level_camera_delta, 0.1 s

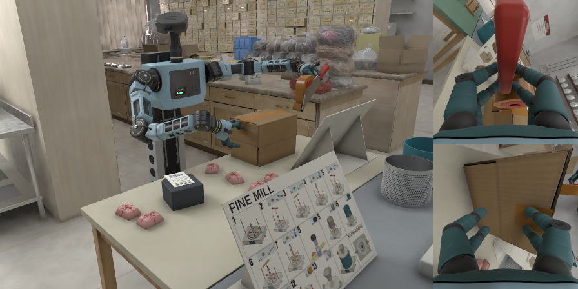R 79 464 1450, 67 50 55, 38 -87 32, 60, tips 19 -38 131, 19 38 131, -19 38 131, -19 -38 131. L 517 272 1817, 29 22 -93, -41 -85 -33, 15, tips 19 16 130, 19 -15 130, -19 -16 130, -19 15 131. Base. Camera 1396, -1 33 95, 100 3 0

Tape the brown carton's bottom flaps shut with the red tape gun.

R500500500500500500501t500500500i500500500m500499500r500499500 L508487507500499499485t500472484i498538476m498540472r498463475 B500500500
